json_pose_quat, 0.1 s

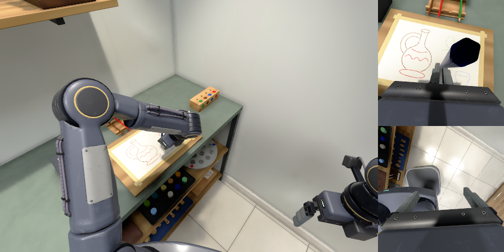R 241 -271 165, 0 0 -100, 0 -100 0, 110. L 509 226 48, 25 59 -77, 92 -39 0, 6. Base. Camera 51 16 627, 69 14 -71, 20 -98 0
{"right": {"position": [0.241, -0.271, 0.165], "rotation": [0.000, 1.000, 0.000, -0.001], "gripper": 0.110}, "left": {"position": [0.509, 0.226, 0.048], "rotation": [0.187, -0.783, -0.521, -0.282], "gripper": 0.006}, "base": [0.000, 0.000, 0.000]}

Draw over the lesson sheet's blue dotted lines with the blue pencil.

{"left": {"position": [0.507, 0.222, 0.046], "rotation": [0.224, -0.763, -0.507, -0.333], "gripper": 0.000}}
